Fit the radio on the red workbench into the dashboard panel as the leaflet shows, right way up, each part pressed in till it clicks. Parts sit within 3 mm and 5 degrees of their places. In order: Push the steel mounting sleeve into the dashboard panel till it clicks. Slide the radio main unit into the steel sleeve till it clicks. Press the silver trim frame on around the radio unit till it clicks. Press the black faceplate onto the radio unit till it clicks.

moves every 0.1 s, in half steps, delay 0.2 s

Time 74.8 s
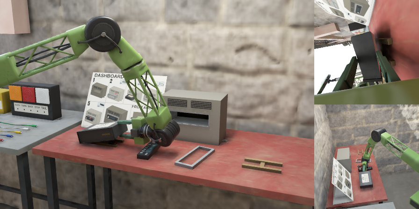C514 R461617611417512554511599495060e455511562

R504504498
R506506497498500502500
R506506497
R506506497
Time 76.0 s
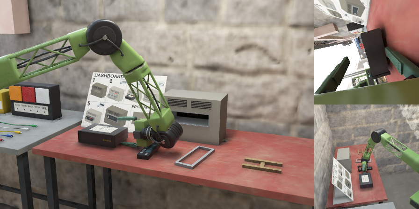C514 R464619610416514553511599493103e457514561

R517466489
R515448489
R513444491
R508448495
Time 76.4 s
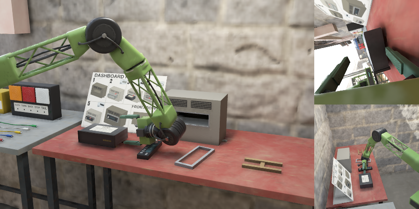C514 R468614608416515553513599492103e456509558

R504460496500500498500
R504480500
R502492500
hold
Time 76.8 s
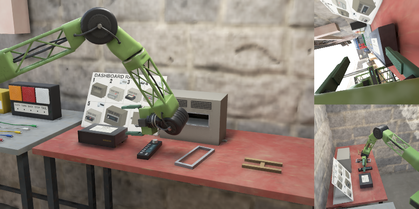C514 R469604606417516553513599492103e453503557

hold
R495500486488504495500
R491502469477508488500
R486498453468510481500
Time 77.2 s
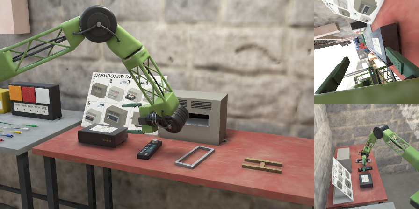C514 R469604606417517553514599491103e453501556

R489504447458510474500
R487506443450510470500
R487506443447510465500
R491506443447508463500
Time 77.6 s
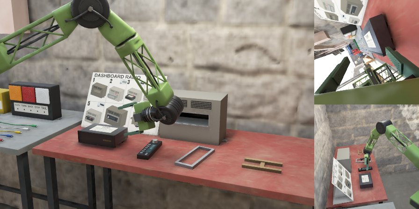C514 R467605596426543551527589464103e444482549

R493504441447508463500
R495504443445506463500
R495502443445504461500
R495500443445504461500
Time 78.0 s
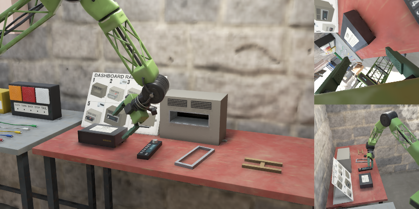C514 R465606583445577532543559431103e430463549

R497498442447502461500
R499496448453500464500
R498494454457498466500
R500494456458498470500
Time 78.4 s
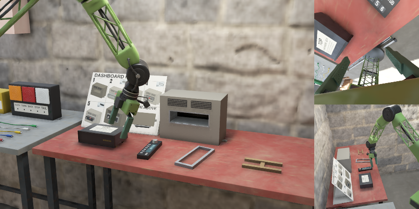C514 R464606571471596499551515415103e417450554

R500494460462498473500
R499494462464498473500
R497492462464496473500
R499492462466496473500
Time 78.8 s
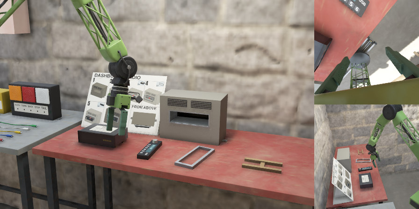C514 R464605561492596472551480417103e410446560

R500490460466496473500
R498488458464494473500
R498488458462492473500
R498484454458492470500
